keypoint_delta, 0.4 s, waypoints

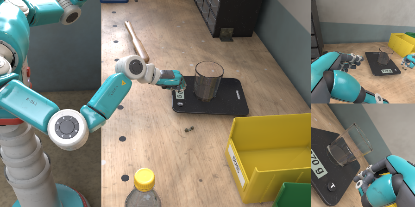R 87 535 647, 41 91 10, 88 -42 20, 0, tips 14 29 54, 11 32 82, 4 29 49, -6 27 43, -15 26 39. L -77 391 902, 17 50 -85, -98 1 -19, 63, tips 10 8 81, 14 -69 82, 3 -70 83, -8 -70 80, -19 -69 68. Camera 612, 3 67 74, 100 -5 0

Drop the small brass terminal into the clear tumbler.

R500500500491504498509496502t497486522i498524502m500500500r500500501l500500501 L500500500500500500500500500
